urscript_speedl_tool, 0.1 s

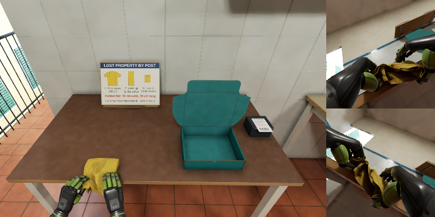R -260 777 463, -34 27 90, -10 -96 25, 72, tips 15 4 125, 21 90 126, 4 91 125, -13 90 122, -27 92 108. L -355 764 458, 37 27 89, -10 96 -25, 1, tips 17 -47 120, 16 -64 125, 4 -62 125, -13 -57 122, -28 -58 110. Base. Camera 1572, 0 60 80, 100 1 0

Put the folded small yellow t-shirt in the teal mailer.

speedl(in_tool([0.000, 0.000, 0.000, 0.01, -0.01, 0.03]), a=5) # right
rq_move(93) # right
set_thumb([0.000, 0.012, 0.001]) # right
set_index([0.000, -0.021, 0.000]) # right
set_middle([0.000, -0.014, 0.001]) # right
set_ring([0.000, -0.020, 0.000]) # right
set_little([-0.001, -0.026, 0.001]) # right
speedl(in_tool([0.000, 0.000, 0.000, 0.00, 0.00, 0.00]), a=5) # left
rq_move(255) # left
set_thumb([0.000, 0.000, 0.000]) # left
set_index([0.000, 0.000, 0.000]) # left
set_middle([0.000, 0.000, 0.000]) # left
set_ring([0.000, 0.000, 0.000]) # left
set_little([0.000, 0.000, 0.000]) # left
set_base([0.000, 0.000, 0.00])
